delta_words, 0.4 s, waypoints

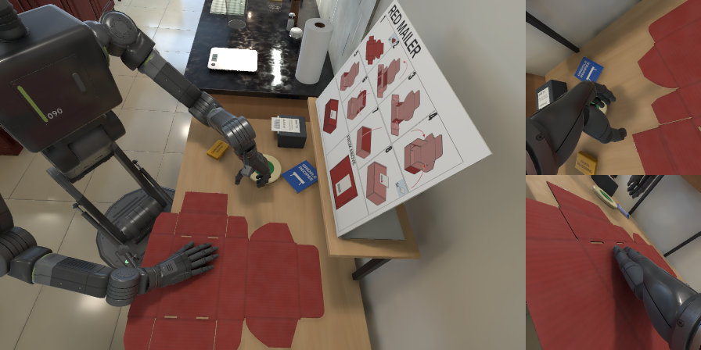R -179 887 235, 19 98 11, 81 -22 54, 34, tips 55 104 74, 27 147 92, 5 158 95, -17 148 93, -40 121 87. L 9 731 470, -33 94 -6, -93 -34 -17, 60, tips 15 -9 124, 21 -84 125, 4 -85 125, -12 -85 121, -28 -87 109. Base. Camera 1647, 6 82 56, 100 -7 0

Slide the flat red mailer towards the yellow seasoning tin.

R left 7 down 11 away 7 tipnear 1 tipleft 2 close 15i500496504m499491510r499495506l500502496 L right 1 up 1 near 1 tipaway 0 close 1t500500500i501500500m500499500r500500500l500500499 B500500500
